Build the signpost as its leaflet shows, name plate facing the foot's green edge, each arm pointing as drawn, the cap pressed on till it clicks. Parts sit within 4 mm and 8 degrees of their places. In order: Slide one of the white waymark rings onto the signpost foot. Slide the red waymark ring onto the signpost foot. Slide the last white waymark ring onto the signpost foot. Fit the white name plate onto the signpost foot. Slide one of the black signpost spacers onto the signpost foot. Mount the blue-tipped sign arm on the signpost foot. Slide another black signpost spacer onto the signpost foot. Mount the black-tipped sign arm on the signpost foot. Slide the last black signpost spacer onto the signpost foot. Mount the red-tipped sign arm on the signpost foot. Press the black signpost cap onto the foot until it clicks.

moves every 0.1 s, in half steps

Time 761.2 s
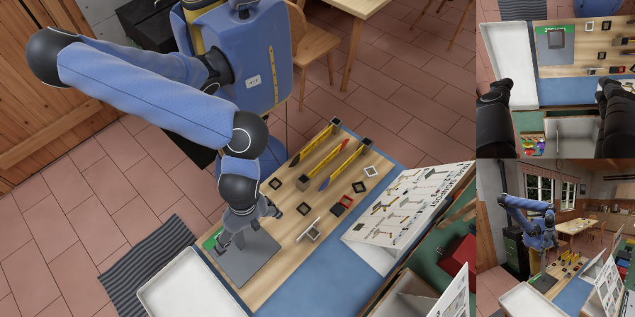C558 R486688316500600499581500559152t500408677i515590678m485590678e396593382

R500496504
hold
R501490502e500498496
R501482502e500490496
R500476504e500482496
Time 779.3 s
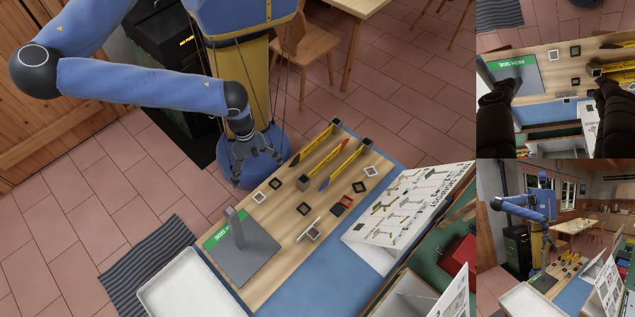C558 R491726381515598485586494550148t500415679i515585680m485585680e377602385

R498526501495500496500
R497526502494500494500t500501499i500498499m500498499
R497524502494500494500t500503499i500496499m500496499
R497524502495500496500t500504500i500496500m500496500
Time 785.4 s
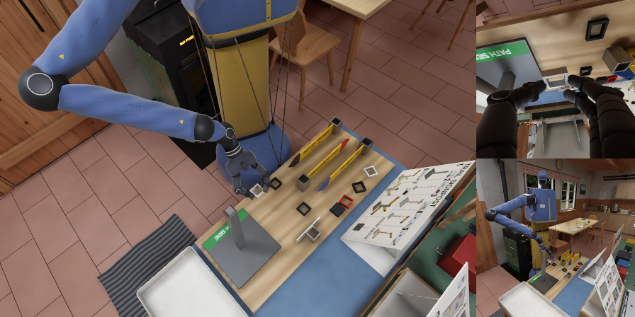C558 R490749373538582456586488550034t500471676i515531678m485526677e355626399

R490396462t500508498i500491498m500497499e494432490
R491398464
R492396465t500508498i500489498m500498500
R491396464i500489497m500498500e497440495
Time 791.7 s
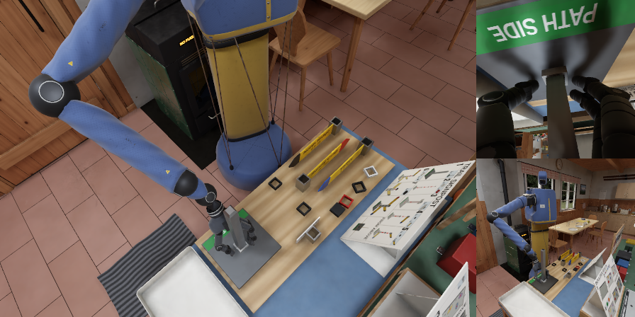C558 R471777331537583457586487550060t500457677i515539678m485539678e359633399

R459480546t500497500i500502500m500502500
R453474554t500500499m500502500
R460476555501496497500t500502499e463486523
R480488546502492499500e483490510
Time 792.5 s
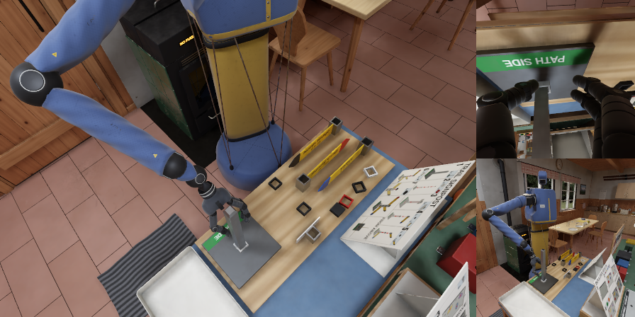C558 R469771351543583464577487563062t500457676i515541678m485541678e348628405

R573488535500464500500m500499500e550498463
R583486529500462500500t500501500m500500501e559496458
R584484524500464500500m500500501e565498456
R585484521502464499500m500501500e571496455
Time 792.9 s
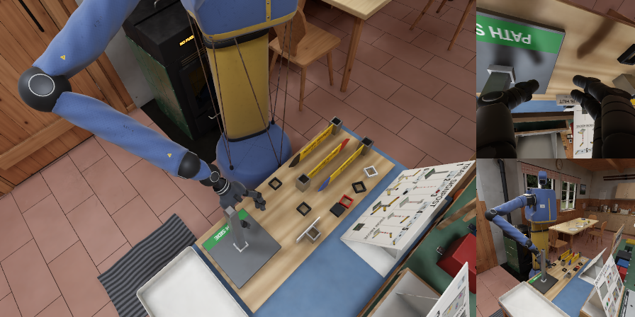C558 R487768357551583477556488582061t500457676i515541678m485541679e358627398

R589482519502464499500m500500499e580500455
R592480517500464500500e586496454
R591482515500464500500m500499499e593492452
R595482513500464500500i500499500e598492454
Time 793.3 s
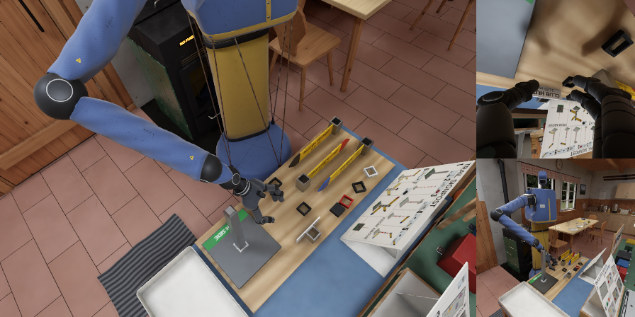C558 R508765361556583492532488594061t500458676i515541678m485541678e374625389

R595482513500464500500e604494457
R593484514500464500500e611494460
R590486513500464500500e611492465
R588490514502464499500e614496470
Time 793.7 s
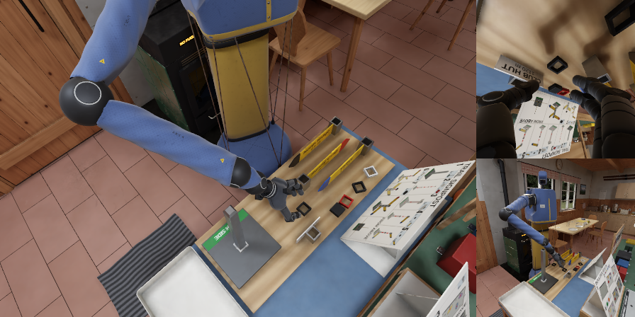C558 R529761364556583508505488599060t500458676i515540678m485540677e395622381

R588490514502464499500
R588494514500464500500t500503500i500498500m500498500
R588500517500464500500t500500501i500500501m500501500
R585502516499464498500t500501500m500500501e636504490
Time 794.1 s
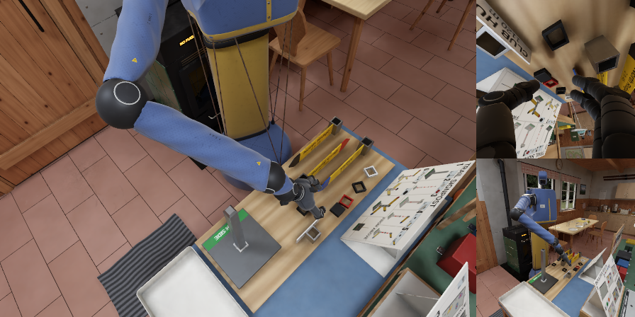C558 R549761368552582524477487596058t500459676i515539678m485539677e419621376

R583506517499464498500i500501500
R581510517498466501500
R579514518498466501500
R566514515500470500500
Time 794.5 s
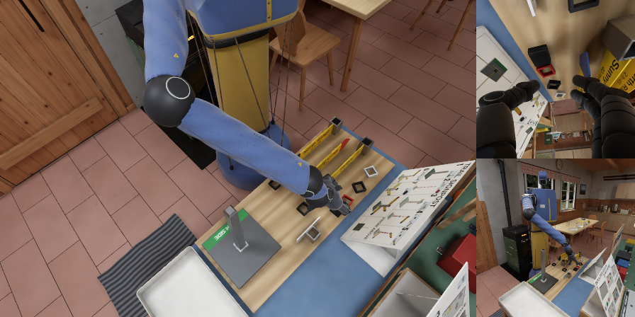C558 R568763371543582537451488586059t500459676i515540678m485540678e447621376

R547518515500478500500i500499500
R539524512499482498500
R534534511497484499500
R524542510498488501500
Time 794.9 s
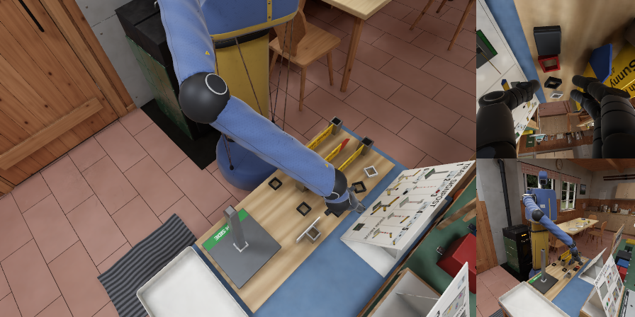C558 R577768374538582543439487578058t500459676i515540678m485540678e465625380

R513544507500494500500
R504528503499498498500
hold
hold
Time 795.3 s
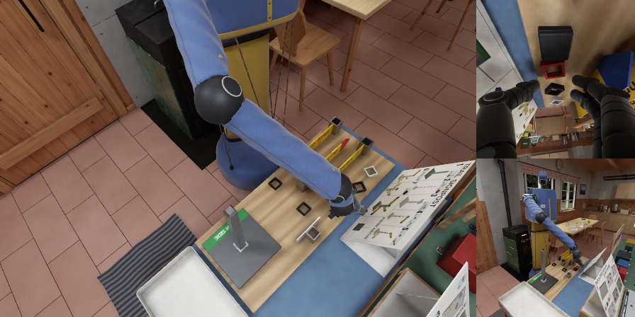C558 R580775374536582544435488575058t500459676i515539678m485540678e470630383

hold
hold
hold
R497500502
hold
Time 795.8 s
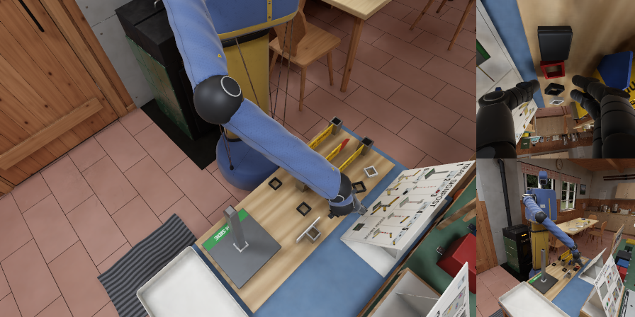C558 R580775375536582544436488576058t500459676i515539678m485540678e470630383

R495498503
hold
hold
hold
R498516501t500502500i500499500m500498500
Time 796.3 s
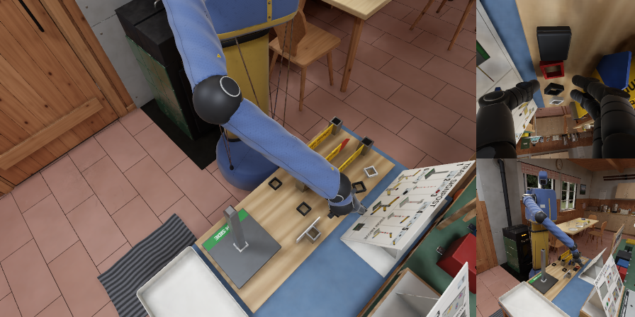C558 R580775375536582544436488576058t500459676i515539678m485540678e469630383

R499530498t500505499i500496499m500495499
R498528501t500501500i500499500m500499500
R497518499t500504500i500496500m500496500
R497510502t500500501i500499500m500499500
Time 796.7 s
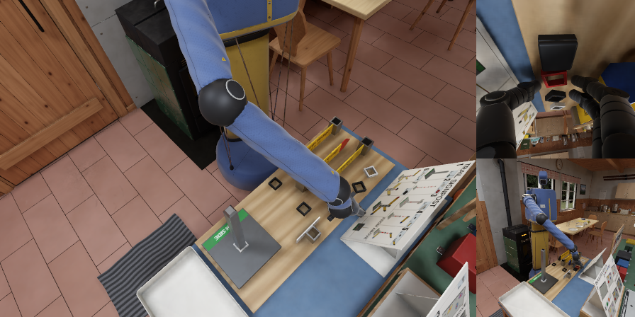C558 R580781374536582544436488575053t500462676i515537678m485537678e472635385

Rt500503500i500498500m500497500
Rt500499500i500499500m500501500
Rt500503500i500492500m500492500
Rt500501500i500489500m500488500
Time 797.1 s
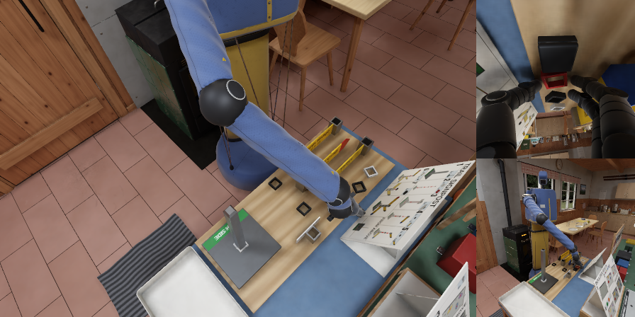C558 R580781374536582544436488576049t500463677i515536678m485533678e472635385

R497500502t500501500i500488500m500488500
Rt500500499i500487500m500495500
Rt500501500i500486500m500495500
Rt500504499i500497498m500499499
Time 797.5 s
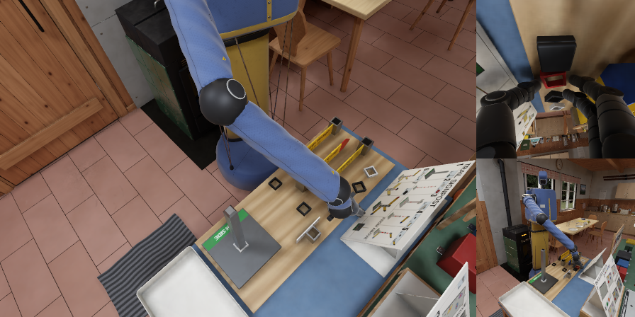C558 R580781374535582544436487575044t500461677i515533680m485523678e472634385

Rt500508498i500494497m500496498
Rt500512497i500492496m500495498
Ri500493498
hold
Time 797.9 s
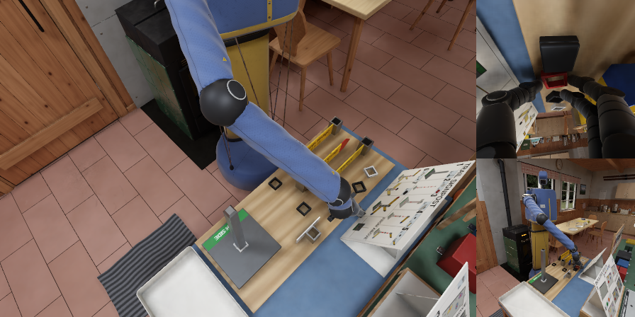C558 R580781374536582544436488576038t500464676i515531677m485519676e472635385

hold
R493466504
R488432502500504500500
R473412492500514500500t500507499i500495499m500497499
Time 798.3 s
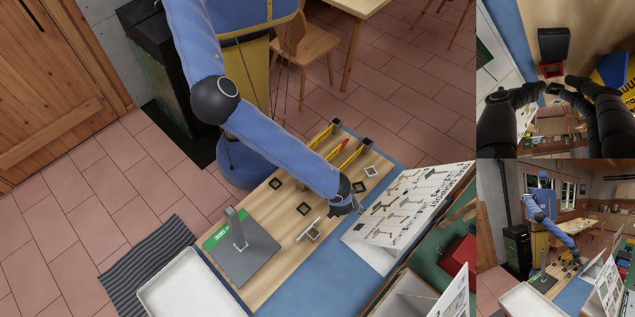C558 R579771374537583542438488578027t500473674i515525676m485518676e468629382

R455408486500524500500t500505500i500495500m500496500
R443412480500530500500t500498503i500501502m500503502
R460446486502520499500t500499503i500499502
Rt500501502i500498501
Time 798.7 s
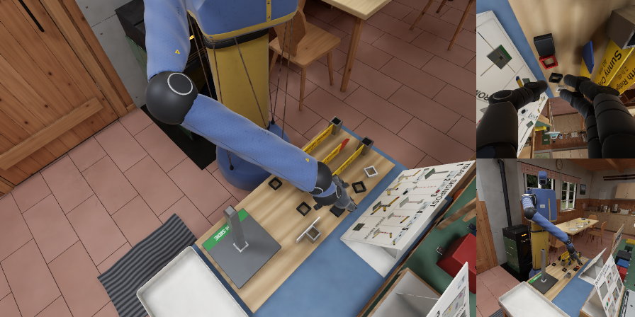C558 R570757370544583535452488587026t500473677i515523678m485519678e446619376

Rt500504500
Rt500502499i500499500m500499500
Rt500501500m500501500
Rt500502500i500499500m500499500
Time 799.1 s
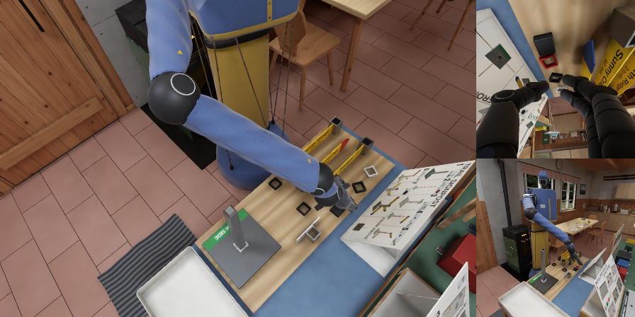C558 R571757370544582536452488587022t500476676i515521678m485520678e447619376

R497500502t500503499i500498499m500498499
R505510504500496500500t500502500i500499500m500499500
R510518506500494500500t500497500i500504500m500504500
R513522507500494500500t500494501i500506501m500507501
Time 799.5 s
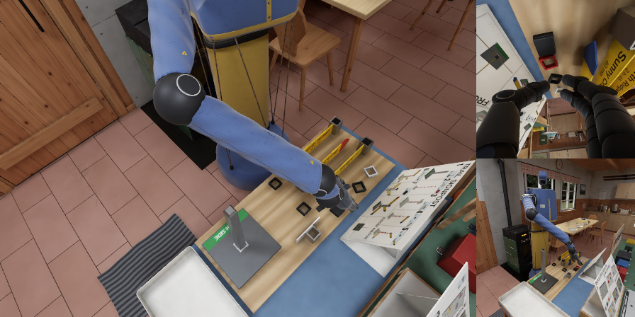C558 R572760371543582538449487585022t500477676i515522678m485521678e450621377

R510520506500492500500t500493501i500507501m500508501
R510518506499492498500t500494500i500506500m500506500
R509520504499494498500t500495500i500505500m500505500
R507522505500494500500t500495500i500505500m500505500
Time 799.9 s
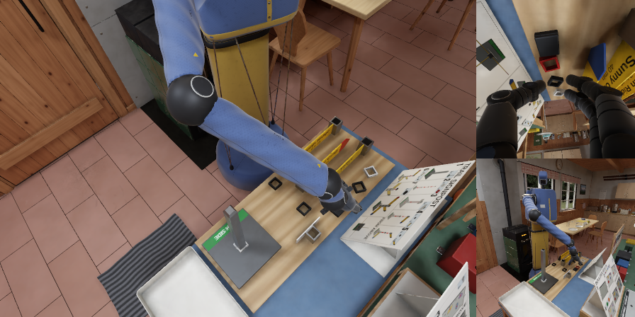C558 R575765372541582540444488582037t500470677i515529678m485528678e456624378

R508522507498492501500t500495500i500505500m500505500
R510522506498492501500t500495500i500505500m500505500
R511520508500494500500t500495500i500505500m500505500
R510520506499494498500t500496500i500504500m500505500
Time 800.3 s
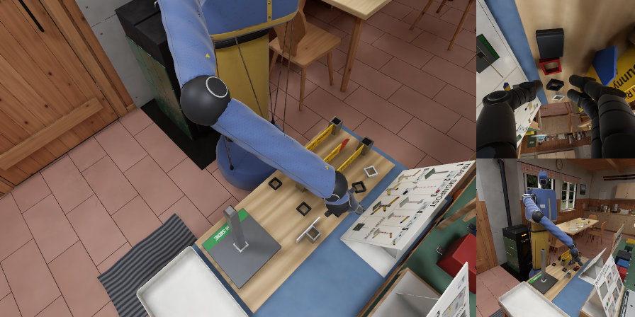C558 R578770373538582542440488579048t500464677i515535678m485534678e463627380

R509520504499494498500t500495500i500505500m500505500
R508520507500494500500t500496500i500504500m500505500
R506518506500494500500m500503500
R503510505
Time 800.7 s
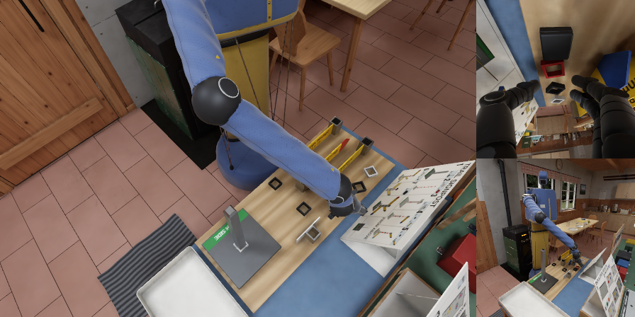C558 R580774374536582544436488576057t500460677i515539678m485539678e469630383

R499502503i500501500
hold
hold
R498516501498500501500t500501500i500499500m500499500
R498532501498498501500t500503500i500497500m500497500
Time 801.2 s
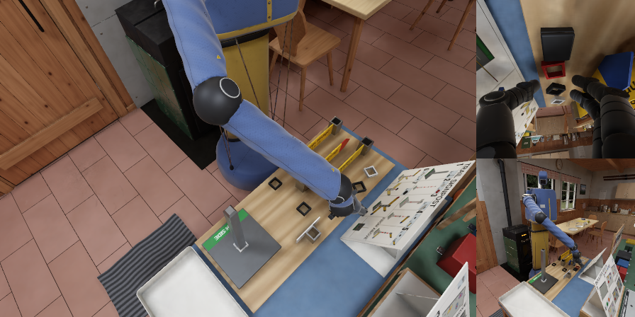C558 R580775374536582544436488576057t500459677i515539678m485539678e470632383

R497532504
R497520504
R497510502t500504499i500497499m500497499
Rt500501500i500499500m500499500
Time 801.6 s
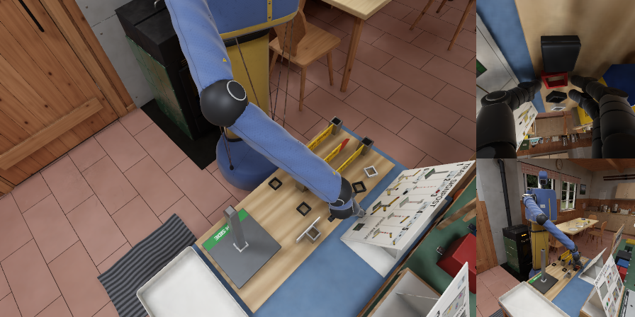C558 R580781374536582544435488575051t500463676i515537678m485536678e472635385

hold
Rt500503500i500496500m500496500
Rt500512500i500488500m500488500
Rm500488500
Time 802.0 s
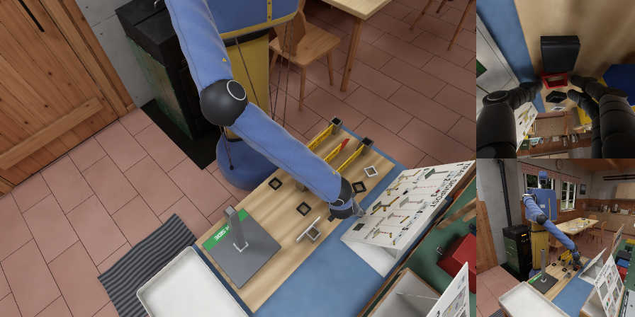C558 R580781374536582544435488575047t500465677i515536678m485532678e473635385

Rt500499500i500487500m500489500
Ri500486499m500495500
Rt500506498i500495498m500500499
Rt500511498i500494498m500499499
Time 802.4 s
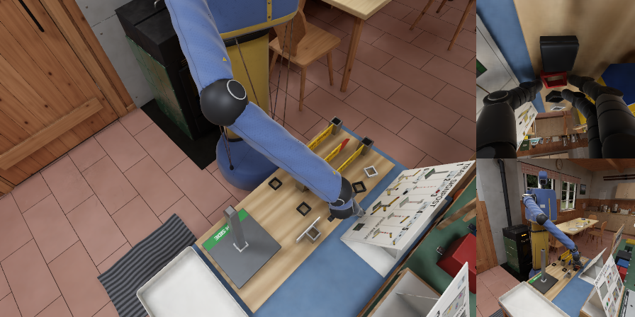C558 R580781374535583544435487575041t500464677i515533680m485522678e473635385

Rt500515497i500492497m500496498
Rt500515496i500492497m500495498
Rm500496499
hold
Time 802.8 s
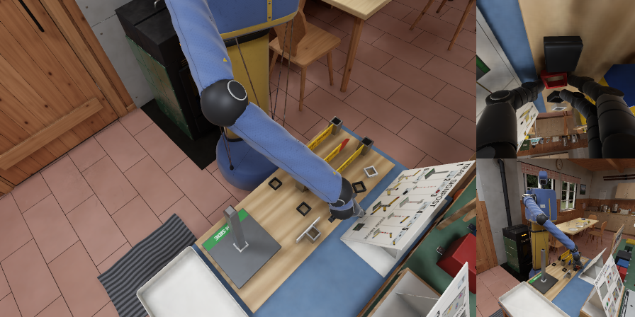C558 R581781373536583544435488575033t500468677i515529677m485518676e473635385

Rt500512497i500494499
hold
R493494508
R492466507
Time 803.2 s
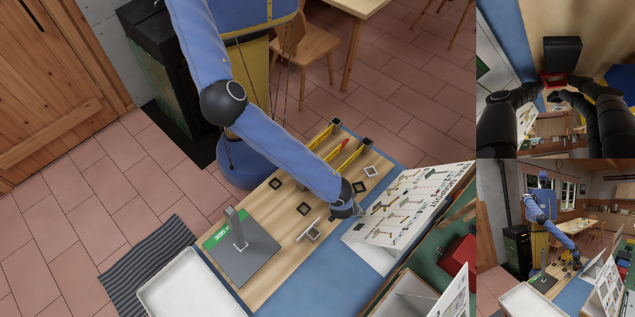C558 R581781373536583543435488576033t500467677i515528677m485518676e472635385

R489432504500504500500
R470414496500514500500i500490498m500499500
R449412492502522499500t500506498e417452471
R437412485502528499500t500507498i500487497
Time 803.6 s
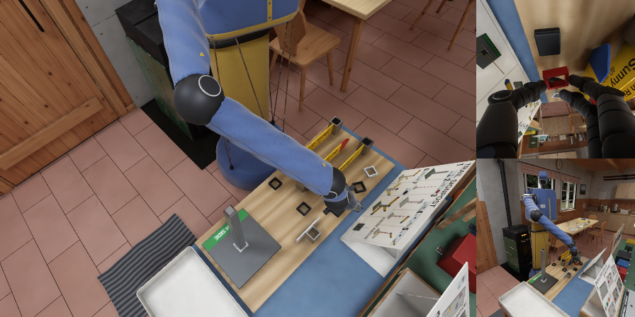C558 R575764372540583539444489582029t500473676i515531678m485517676e456623378

R431414484502532499500m500499500
R429416485502534499500t500506499i500489497
R429416485502536499500t500507498i500488497
R428418483502536499500
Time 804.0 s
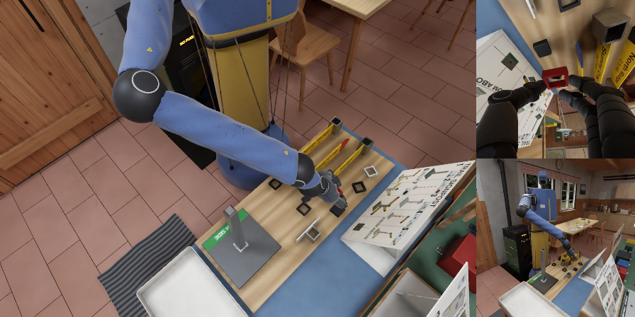C558 R562747369548583529464489593029t500472676i515531678m485516676e426613374

R426420482502534499500t500506498i500489497m500501500e403464504
R425420478500534500500t500505499i500490498e405464510
R425422478501534502500i500491498m500502501e408470515
R424426479503534501500i500490498e414474519
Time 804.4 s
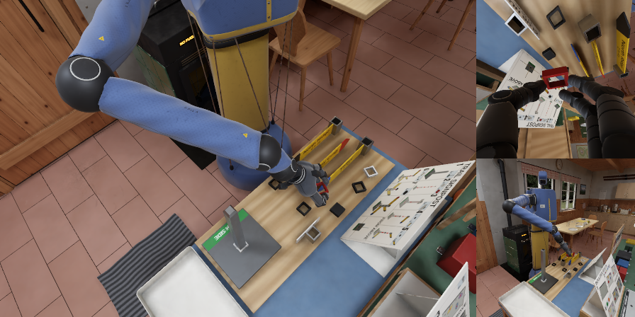C558 R546729364555583514491489599030t500472677i515531678m485517676e400604377

R424424476502536499500t500507498i500489497m500499500e413472521
R423426474500536500500t500506499i500490498m500500499
R422430475500534500500t500507498i500490497m500499499
R423426470500534500500t500508498i500489497m500499500
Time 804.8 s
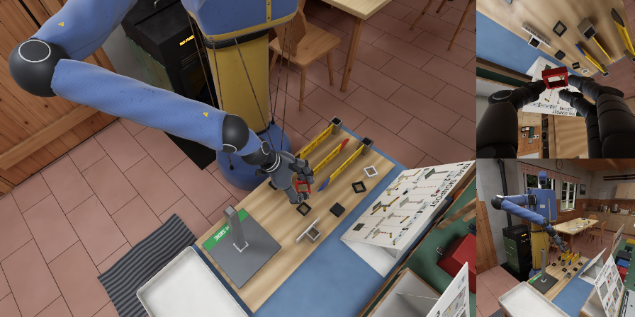C558 R529713358557582499519489598030t500471677i515530678m485517676e378597384

R427438472500534500500i500488497e441472526
R443450477500526500500t500509498m500498500
R456464483500520500500
R455466482500520500500
